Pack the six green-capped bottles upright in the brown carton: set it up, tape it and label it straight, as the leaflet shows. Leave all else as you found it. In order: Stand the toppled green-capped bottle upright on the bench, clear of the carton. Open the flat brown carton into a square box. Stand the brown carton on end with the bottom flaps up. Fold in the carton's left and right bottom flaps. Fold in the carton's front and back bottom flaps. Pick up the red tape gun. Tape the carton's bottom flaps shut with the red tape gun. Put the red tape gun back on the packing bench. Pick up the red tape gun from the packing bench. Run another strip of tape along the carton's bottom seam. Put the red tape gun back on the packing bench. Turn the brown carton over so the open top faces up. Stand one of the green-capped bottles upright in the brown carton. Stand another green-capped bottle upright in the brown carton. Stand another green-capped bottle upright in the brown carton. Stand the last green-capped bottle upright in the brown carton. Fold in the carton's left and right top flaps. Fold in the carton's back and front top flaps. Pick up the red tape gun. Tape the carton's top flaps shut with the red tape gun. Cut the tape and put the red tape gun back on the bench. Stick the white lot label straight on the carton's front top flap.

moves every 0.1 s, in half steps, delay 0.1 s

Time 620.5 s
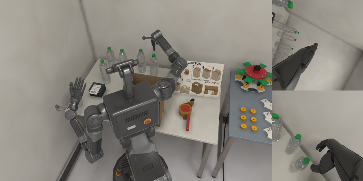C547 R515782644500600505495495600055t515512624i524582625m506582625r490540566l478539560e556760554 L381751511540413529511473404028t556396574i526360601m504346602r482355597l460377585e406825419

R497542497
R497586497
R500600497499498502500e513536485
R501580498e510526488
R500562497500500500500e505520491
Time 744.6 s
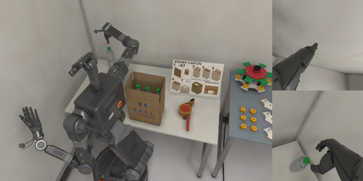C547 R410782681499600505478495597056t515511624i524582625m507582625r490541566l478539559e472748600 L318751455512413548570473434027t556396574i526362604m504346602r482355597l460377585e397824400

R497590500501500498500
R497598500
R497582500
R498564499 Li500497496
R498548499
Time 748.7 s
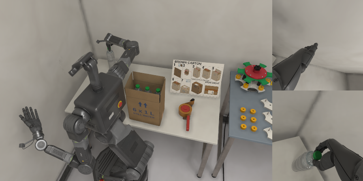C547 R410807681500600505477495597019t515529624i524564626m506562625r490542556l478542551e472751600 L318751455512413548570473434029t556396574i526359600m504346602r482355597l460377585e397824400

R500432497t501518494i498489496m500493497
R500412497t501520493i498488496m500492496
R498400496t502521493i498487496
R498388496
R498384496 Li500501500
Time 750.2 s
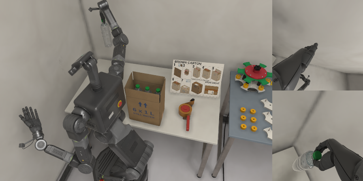C547 R410731679499600505475495597019t514529624i524564626m507561625r490543556l478542551e450735604 L317751455512413548570473434029t556396574i526359600m504346602r482355597l460377585e398824401

R513418438500482500500
R515430426500478500500
R518442413500476500500
R520452405500472500500e535498496
R519462406500472500500e541496495
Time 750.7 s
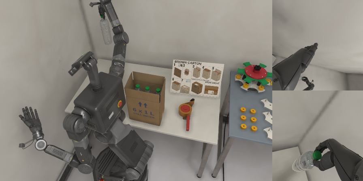C547 R414714661498600505457494590018t514529624i524564626m507561624r490543556l478542551e452730603 L318751455512413548570473434029t556396574i526359600m504346602r482355597l460377585e398824401

R518468413500476500500t504520493m499492497e553490490
R513472425499480502500e556482487
R512480439497484500500e548482486
R506484455497486500500e534490487
R501486467499490502500e523494491
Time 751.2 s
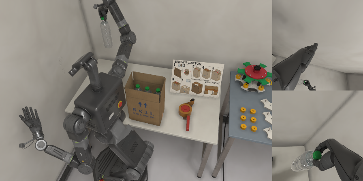C547 R419708642498600505441494580018t516530624i524564626m506561625r490543556l478542551e465728600 L318751455512413548570473434029t556396574i526359600m504346602r482355597l460377585e397824400

R500490482e512498495
Li500501500
R497492497498500499500
hold
R495490496 Li501495494
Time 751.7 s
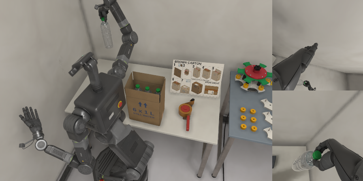C547 R420708639497600504438495579018t516530624i524564626m506560625r490543556l478542551e469728599 L318751455512413548570473434027t556396574i526362604m504346602r482355597l460377585e397824400

hold
hold
hold
R498492496t501520494i498485495m500494497 Li500497496
hold
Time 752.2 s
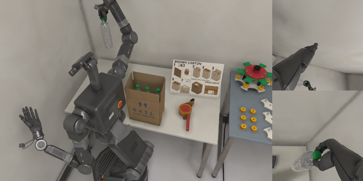C547 R420708639497600504438495579018t516530624i524564626m506560625r490543556l478542551e468727599 L318751455512413548570473434028t556396574i527360601m504346602r482355597l460377585e397824400

hold
hold
hold
hold
hold
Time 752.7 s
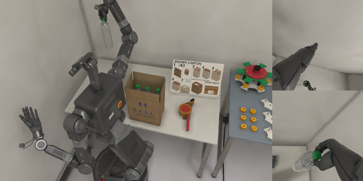C547 R420708639497600504438495579018t514530624i525564626m506561625r490543556l478542551e468728599 L318751455512413548570473434028t556396574i526359601m504346602r482355597l460377585e397824400

hold
Rt504520493
hold
hold
hold
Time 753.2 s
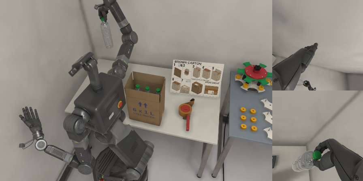C547 R420708639497600504438495579018t515530624i525564626m506560625r490543556l478542551e468728599 L318751455512413548570473434028t556396574i526359601m504346602r482355597l460377585e397824400

hold
hold
hold
hold
B499500498
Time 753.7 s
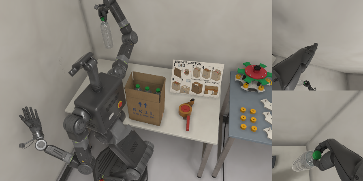C547 R420708639497600504438495579018t515530624i525564626m506560625r490543556l478542551e468728599 L318751455512413548570473434028t556396574i526359601m504346602r482355597l460377585e397824400

B498501492
B495502482
B492504472
Ri496484495m500494498 B489505463
B487506455
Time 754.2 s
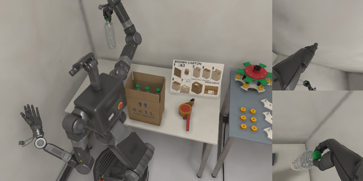C547 R431708637498600504443495582018t515530624i525564626m506560625r490543556l478542551e476728595 L318751460515413547566473430028t556396574i526359601m504346602r482355597l460377585e395824400

B485507447
B483508441
B482509435
R497490495 B480511429
B479511424
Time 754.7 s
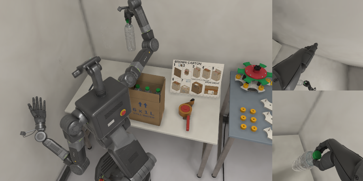C547 R473708623498600505463495593018t515530624i524565626m506560625r490543556l478542551e505728574 L324751474525413543549473417028t556396574i526359601m504346602r482355597l460377585e386824400

B478511422
B478512419
B477512418
B478512420
B478512421
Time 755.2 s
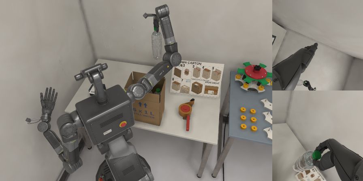C547 R523708589500600505492495600018t515530624i524565626m506560625r490543556l478542551e539728534 L337751492536413533522473406028t556396574i526359601m504346602r482355597l460377585e374824402

B479511423
B479510426
B480510431
B482509437
B484508442
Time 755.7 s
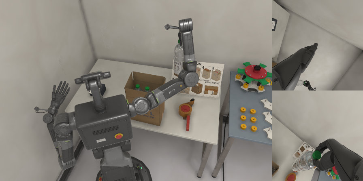C547 R559708546501600505520495598018t515530624i524565626m506560625r490543556l478542551e559728488 L352751504544413522495473404028t556396574i526359601m504346602r482355597l460377585e363824408

B486507450
Rt502519494i498484494m500495498 B488506458
B491504467
B494503477
B496502486
